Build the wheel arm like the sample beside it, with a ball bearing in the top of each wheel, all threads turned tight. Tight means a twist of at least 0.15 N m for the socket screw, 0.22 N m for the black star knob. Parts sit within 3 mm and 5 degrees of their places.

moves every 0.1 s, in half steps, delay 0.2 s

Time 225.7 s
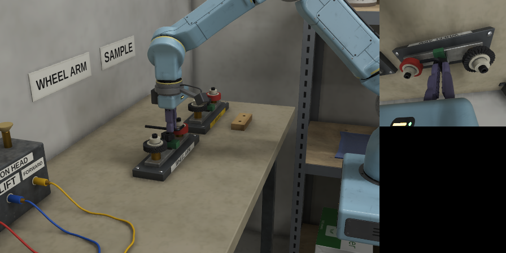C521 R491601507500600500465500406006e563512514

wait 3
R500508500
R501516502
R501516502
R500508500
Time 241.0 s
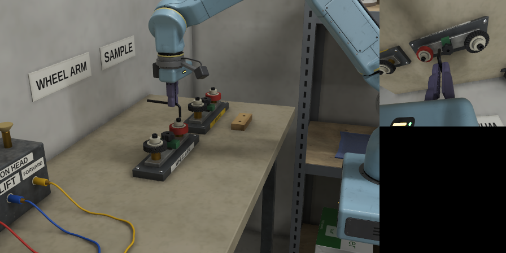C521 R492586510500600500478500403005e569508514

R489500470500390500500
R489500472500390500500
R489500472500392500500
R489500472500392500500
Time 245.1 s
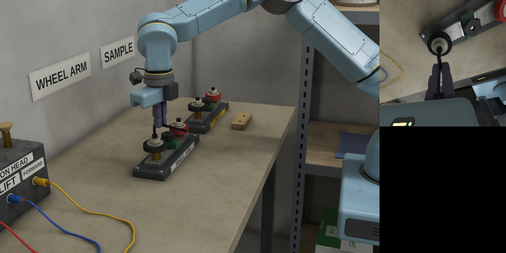C521 R486591490500600500558500581005e558519521

R495500494500544500500
R491500489498588501500
R488500488498602501500
R485500491500604500500e491504476
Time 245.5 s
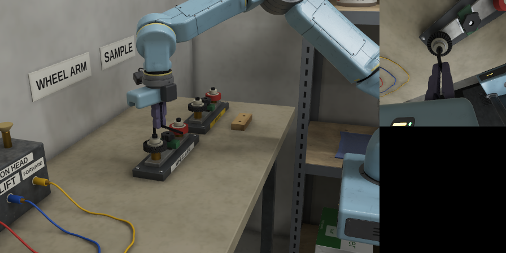C521 R485591489500600500581500558005e558519519

R483500492500608500500
R481500498500610500500
R483500501500610500500
R482500504501608502500
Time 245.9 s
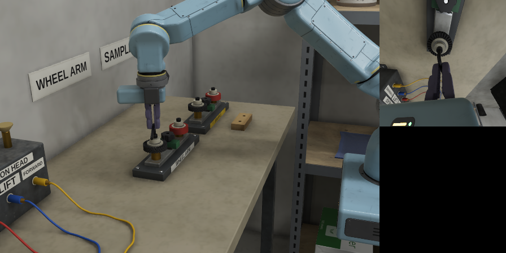C521 R482591487500600500600500491005e557519514

R484500507501608502500
R487500510498608501500
R489500514498608501500
R492500517500610500500
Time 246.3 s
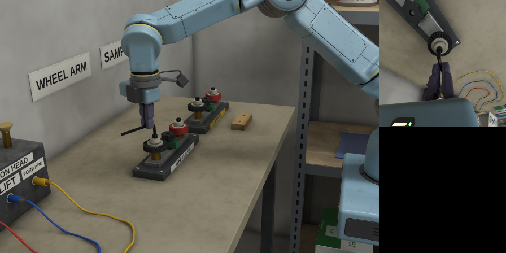C521 R478591489500600500552500415005e555520508

R497500517502610499500
R499500518502610499500
R504500518500610500500e507492490
R508500518500610500500e509490491
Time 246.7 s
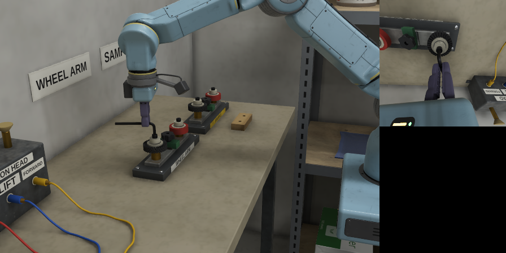C521 R477591492500600500483500402005e555520505

R511500515500610500500e510488484
R515500513500610500500
R518500510499608498500
R519500507499610498500
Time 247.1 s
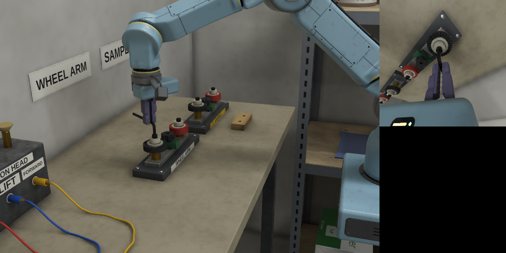C521 R479591496499600500415499447005e557517502

R519500502499610498500
R520500500499612498500
R519502493497612499500
R520502491498610501500
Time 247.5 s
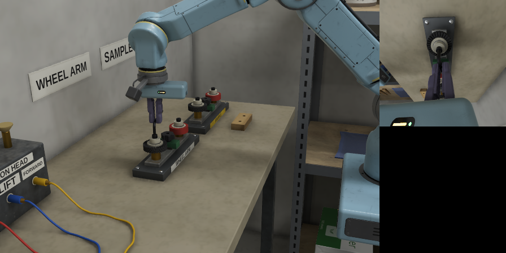C521 R482591497500600500404499527005e560515497

R518502487499600498500
R516502486499590498500
R513502485497572499500
R512502483497556499500
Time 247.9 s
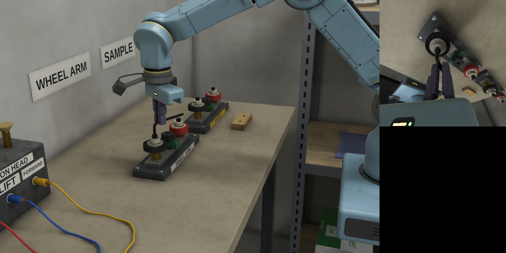C521 R485591496499600501456498590008e563513488

R509500485497536497500
hold
hold
R503502492499468498500
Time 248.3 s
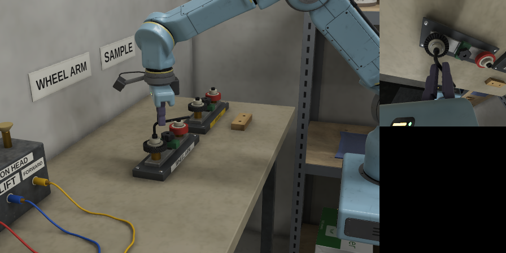C521 R486591495499600501480499598009e563513485

R501502497499436498500
R502502499497454497500
R500502500499484498500
hold
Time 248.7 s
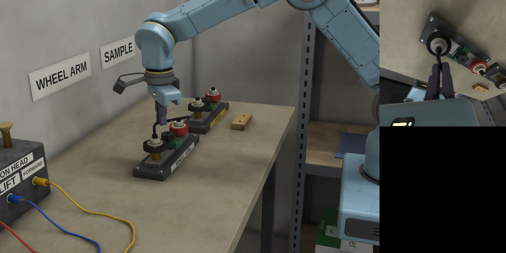C521 R486591495499600500452500588005e563513488

hold
R500492500
R500482500
R500470500
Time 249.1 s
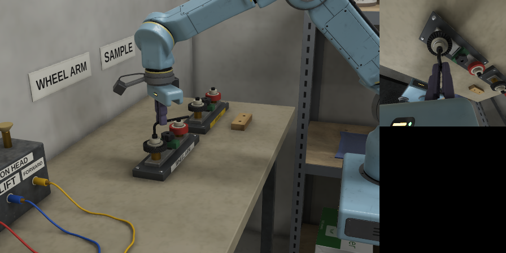C521 R486591495500600501452499588005e563513488

R501470502500498500500
R509480509497490499500
R517492518496480500500
R532498536496462500500
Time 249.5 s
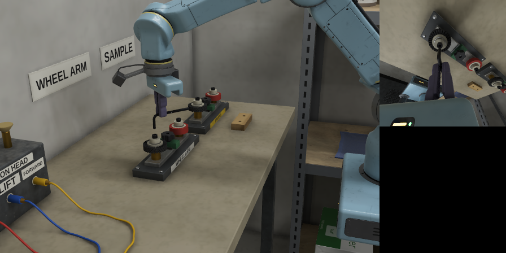C521 R487586496500600500449500586005e565511489

R548500553494444501500
R562498568490430498500
R566500573489422496500
R568500577491418495500
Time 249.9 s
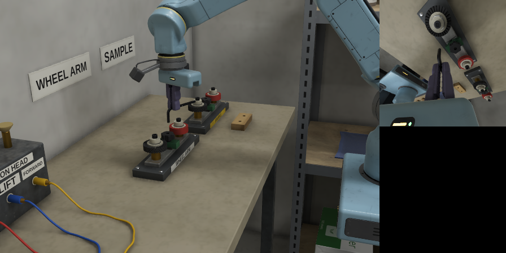C521 R497585507501600495420504560005e571505499

R571500578492418493500e532482560
R571500578491418491500
R569500578493418490500
R572500581495416489500
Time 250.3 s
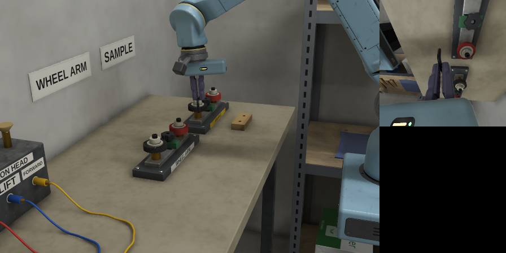C521 R510585521509599491401510510005e577501508

R575500587497414488500
R578500590499410487500
R580502593502406486500
R580504598505404487500
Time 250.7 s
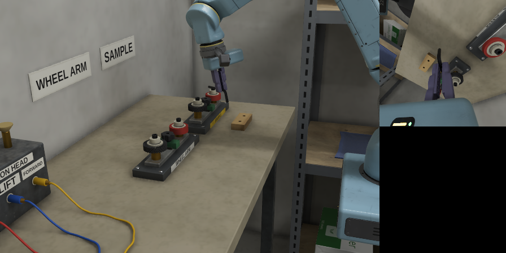C521 R528585542522597498422517440005e586498519

R578514598507404486500
R582524601509402487500
R579536600510404489500
R576546599512404492500
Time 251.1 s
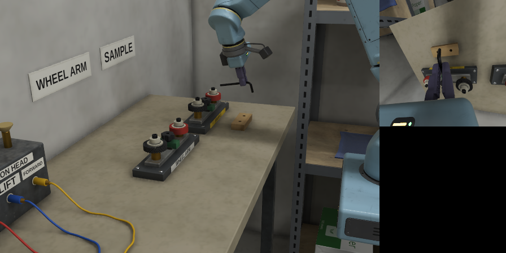C521 R546589563525595520483525405005e594495522

R570550596513408494500
R564552587514414496500
R551554569511430499500
R538552549507448501500
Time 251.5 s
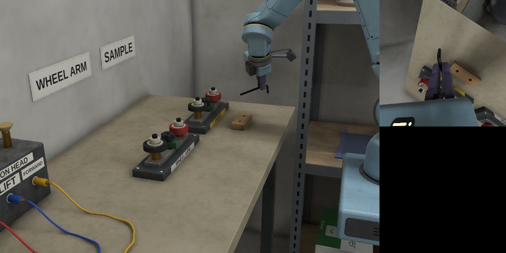C521 R562599584509591540548531418005e601494527

R521546528504468500500
R508538512503486501500
R502528504
R501516502
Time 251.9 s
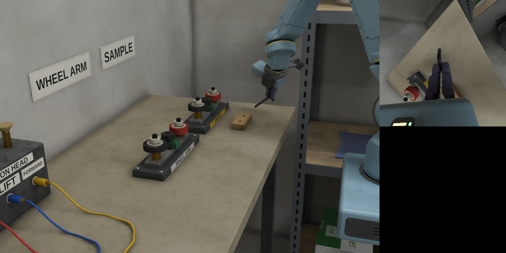C521 R567609591497590544568534435005e598496532

R500508500
hold
hold
hold
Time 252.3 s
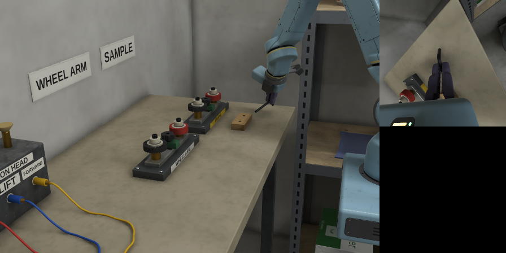C521 R567612591497590544568534435005e595497532

R500506500
R500514500
R500518500
R501518497
R506514493498500501500
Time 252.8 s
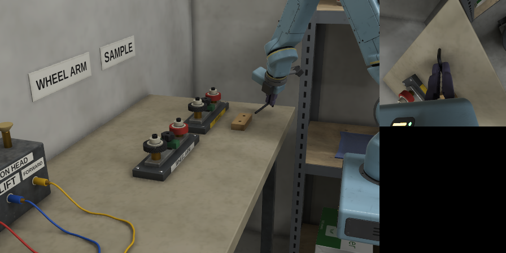C521 R567614591497590544567534435005e592499532

R509510491496498502500
R511510491490498502500
R509512491486496502500
R508512494483496501500
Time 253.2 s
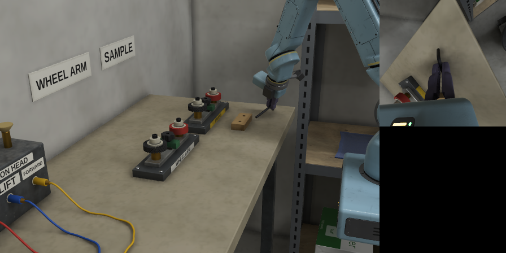C521 R568616590496590543568534435005e590499531

R506514495481496498500
R505514496479496497500e544508553
R505514496476496496500e541512552
R503512497474496496500
